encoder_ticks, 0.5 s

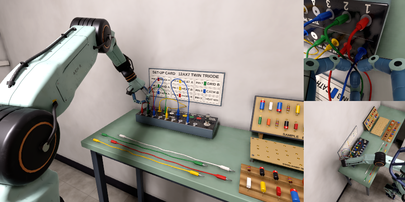R joints -33 50 60 -40 61 -25, 610 271 96, 36 -34 -87, 28 93 -25, 13, tips 0 -15 132, 12 7 132, -12 8 132. Torso joints 231. Base. Camera -66 -344 428, 71 61 -34, 64 -76 -3
1667,2611,2734,1595,2744,1768,13,0,-15,132,12,7,132,-12,8,132,231,0,0,2048

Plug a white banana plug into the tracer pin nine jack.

1648,2439,2969,1586,2724,1806,17,0,-16,132,14,9,132,-15,8,133,231,0,0,2048
